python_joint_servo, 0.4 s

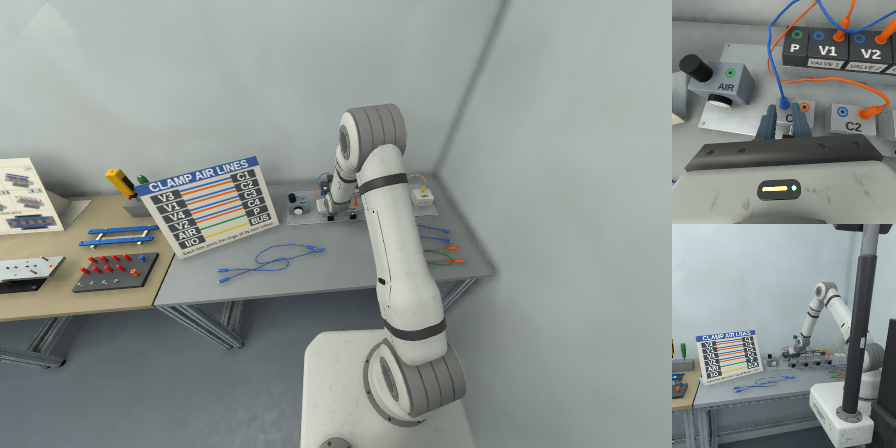R joints -14 44 112 -2 -19 0, 689 159 81, 67 18 -72, 26 -97 1, 21. Torso joints 528. Base. Camera 2 147 755, 65 -3 -76, -4 -100 0
arm.servo_j([-0.244, 0.760, 1.948, -0.028, -0.336, 0.008])
arm.gripper.move(0.021)
torso.move(0.528)
base.move(0.000, 0.000, 0.000)

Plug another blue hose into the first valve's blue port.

arm.servo_j([-0.251, 0.647, 1.900, 0.017, 0.074, -0.093])
arm.gripper.move(0.029)
